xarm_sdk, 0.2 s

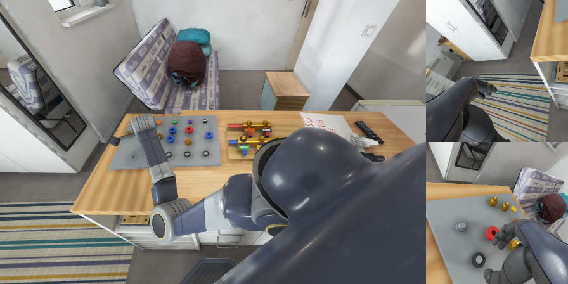R 638 -180 987, -1 -1 -100, 98 -18 -1, 42, tips 15 18 124, 24 75 126, 6 76 125, -10 40 66, -22 39 60. L 422 331 1065, 0 0 -100, -100 0 0, 96, tips 15 12 123, 21 -106 124, 4 -106 125, -13 -107 122, -28 -104 102. Base. Head -45 48. Camera 90 -54 1551, 47 -47 -74, -71 -71 0
right.set_servo_cartesian([637.6, -180.0, 987.5, -179.7, 0.4, 79.5])
right.set_gripper_position(374)
right.move_thumb(14.5, 18.2, 124.5)
right.move_index(23.8, 75.2, 125.5)
right.move_middle(5.9, 75.6, 125.4)
right.move_ring(-9.9, 40.3, 65.7)
right.move_little(-21.7, 38.8, 59.6)
left.set_servo_cartesian([422.0, 330.8, 1064.6, 179.9, -0.1, -90.0])
left.set_gripper_position(850)
left.move_thumb(15.0, 12.0, 123.1)
left.move_index(21.1, -105.7, 124.2)
left.move_middle(4.0, -106.2, 125.3)
left.move_ring(-12.5, -106.9, 121.5)
left.move_little(-28.1, -104.4, 102.2)
base.move(0.0, 0.0, 0.0)
head.move(-44.9, 48.0)

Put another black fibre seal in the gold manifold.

right.set_servo_cartesian([641.7, -174.8, 981.9, -179.9, 0.3, 79.4])
right.set_gripper_position(375)
right.move_thumb(14.6, 18.0, 124.5)
right.move_index(23.8, 75.3, 125.5)
right.move_middle(5.8, 75.6, 125.4)
right.move_little(-21.1, 39.3, 58.7)
left.set_servo_cartesian([421.9, 330.5, 1064.7, 179.8, -0.1, -90.0])
base.move(-0.2, -0.1, 0.0)
